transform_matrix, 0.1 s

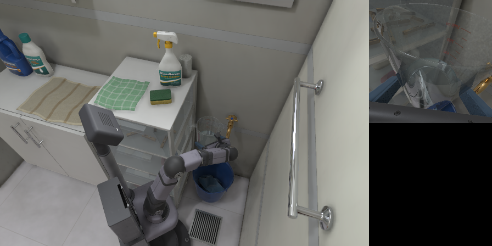R 472 205 827, 2 79 -61, 100 -4 -1, 121. Camera 4 -448 1950, 28 57 -77, 89 -45 -1
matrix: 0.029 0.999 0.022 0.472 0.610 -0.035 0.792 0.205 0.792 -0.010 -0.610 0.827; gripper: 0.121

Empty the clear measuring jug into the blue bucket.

matrix: 0.029 0.999 0.022 0.472 0.608 -0.035 0.793 0.205 0.793 -0.010 -0.609 0.808; gripper: 0.111
